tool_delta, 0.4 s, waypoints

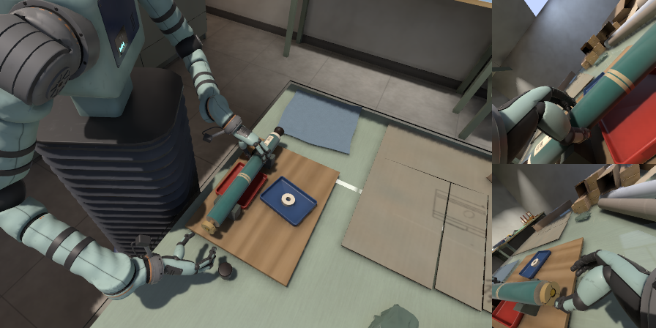R -89 680 290, 41 32 85, 82 29 -50, 53, tips 13 7 104, 18 72 105, 3 72 105. L 58 682 573, 37 91 -21, -78 42 45, 38, tips 14 -14 104, 19 -65 105, 4 -66 106. Base. Camera 753, 2 78 63, 100 -3 0

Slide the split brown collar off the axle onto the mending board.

R496490526504537510501t500500500i500500500m500500500 L501502503500500500485t504461485i498529490m499515496 B500500500
